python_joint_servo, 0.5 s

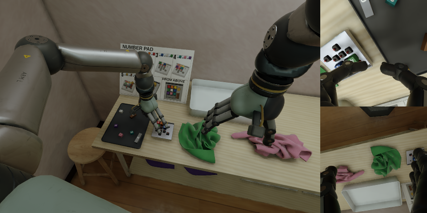R joints 134 26 -103 122 -74 37 97, 396 -76 1130, 0 0 -100, 0 100 0, 126, tips 0 -75 145, 23 74 147, 0 74 147, -23 74 147. L joints 95 41 -111 93 -71 6 25, 544 244 860, -3 -5 -100, 46 89 -6, 19, tips 0 20 129, 23 -102 129, 0 -17 131, -23 -103 129. Torso joints 730. Base. Camera 129 29 1456, 63 24 -74, 35 -93 0
right.servo_j([2.345, 0.448, -1.791, 2.133, -1.294, 0.651, 1.699])
right.gripper.move(0.126)
right.move_thumb(0.000, -0.075, 0.145)
right.move_index(0.023, 0.074, 0.147)
right.move_middle(0.000, 0.074, 0.147)
right.move_ring(-0.023, 0.074, 0.147)
left.servo_j([1.658, 0.719, -1.941, 1.631, -1.231, 0.096, 0.432])
left.gripper.move(0.019)
left.move_thumb(0.000, 0.020, 0.129)
left.move_index(0.023, -0.102, 0.129)
left.move_middle(0.000, -0.017, 0.131)
left.move_ring(-0.023, -0.103, 0.129)
torso.move(0.730)
base.move(0.000, 0.000, 0.000)

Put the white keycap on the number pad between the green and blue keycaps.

right.servo_j([2.348, 0.448, -1.790, 2.131, -1.296, 0.656, 1.697])
left.servo_j([1.789, 0.744, -2.150, 1.543, -1.180, 0.218, -0.652])
left.move_thumb(0.000, 0.019, 0.129)
left.move_ring(-0.023, -0.102, 0.130)
torso.move(0.728)
